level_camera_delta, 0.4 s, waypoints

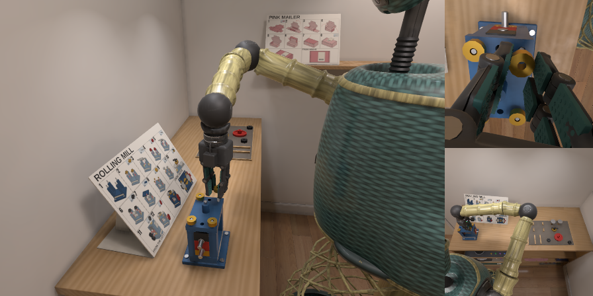R -21 425 614, -1 100 0, 93 1 -37, 24. Base. Camera 624, -1 44 90, 100 1 0

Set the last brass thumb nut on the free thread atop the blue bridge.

R500506500499500500489 B500500500
